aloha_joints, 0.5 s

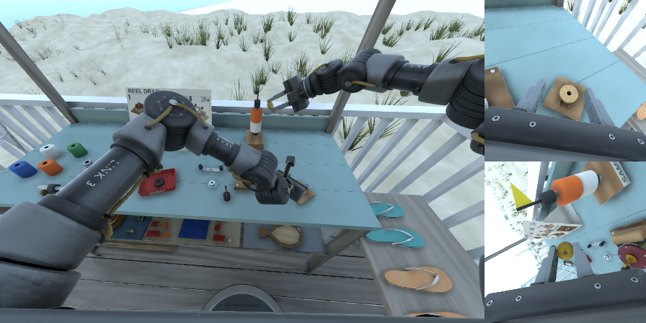R joints 110 29 -118 73 -17 33 -167, 724 -107 281, 31 75 -58, -35 -47 -81, 26. L joints 95 -10 -117 101 -31 -50 -38, 503 -197 90, 59 -58 -56, -70 -72 1, 64. Torso joints 718. Base. Camera 131 1 575, 70 1 -72, 2 -100 0
[1.657, -0.183, -2.035, 1.767, -0.537, -0.869, -0.669, 0.58, 1.921, 0.499, -2.054, 1.270, -0.296, 0.568, -2.910, 0.24, 0.718, 0.000, 0.000, 0.000]

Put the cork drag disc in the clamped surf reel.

[1.605, -0.211, -2.067, 1.660, -0.393, -0.817, -0.837, 0.58, 1.919, 0.501, -2.054, 1.271, -0.295, 0.568, -2.911, 0.13, 0.719, 0.000, 0.000, 0.000]
